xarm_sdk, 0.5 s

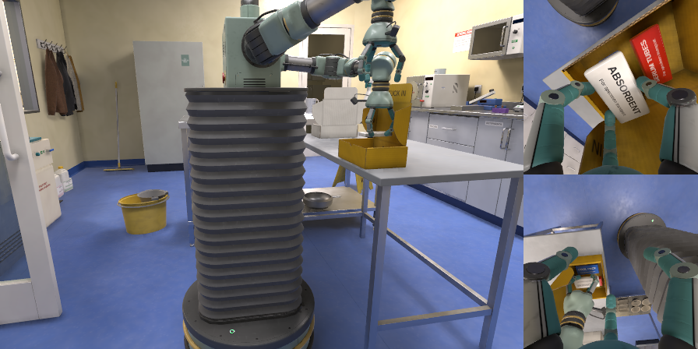R 379 -219 1114, -4 0 -100, -83 56 3, 105, tips 0 -60 147, 52 30 147, -52 30 147. L 489 -51 926, -1 0 -100, -2 100 0, 62, tips 0 49 147, 29 -18 146, -29 -18 145. Base. Camera -112 -1155 1071, 14 96 -25, 99 -15 -1
right.set_servo_cartesian([379.3, -219.3, 1114.3, 178.2, -1.0, -124.1])
right.set_gripper_position(625)
right.move_thumb(0.0, -60.4, 147.0)
right.move_index(52.1, 30.3, 146.7)
right.move_middle(-51.9, 30.4, 146.7)
left.set_servo_cartesian([488.8, -51.3, 925.5, 179.9, -0.4, -179.0])
left.set_gripper_position(369)
left.move_thumb(0.0, 48.9, 146.8)
left.move_index(28.6, -17.8, 145.5)
left.move_middle(-28.7, -18.2, 145.2)
base.move(0.0, 0.0, 0.0)

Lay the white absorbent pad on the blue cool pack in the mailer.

right.set_servo_cartesian([379.0, -219.3, 1114.3, 178.2, -1.1, -124.1])
right.set_gripper_position(628)
right.move_thumb(0.0, -60.6, 147.0)
right.move_index(52.4, 30.5, 146.7)
right.move_middle(-51.7, 30.2, 146.9)
left.set_servo_cartesian([504.1, -50.7, 849.0, 179.9, -0.1, -179.0])
left.set_gripper_position(279)
left.move_thumb(0.0, 36.3, 145.3)
left.move_index(29.3, -9.3, 144.5)
left.move_middle(-29.7, -10.5, 144.3)
